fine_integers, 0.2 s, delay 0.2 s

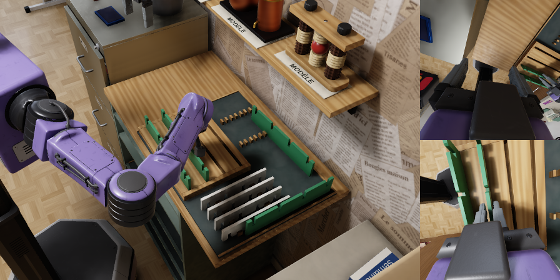R 406 -312 79, 10 40 -91, 97 -23 1, 18. L 537 40 284, 0 0 -100, 0 -100 0, 94. Base. Camera -134 -987 1019, 47 49 -74, 72 -69 0
40555,-31166,7947,-22330,-17644,-4812,1753,53693,4033,28384,31410,-13,10,9400,0,0,0

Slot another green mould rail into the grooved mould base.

41281,-33895,13582,-23691,-16534,-4623,1753,53672,4024,28379,31405,-5,8,9400,-21,0,0
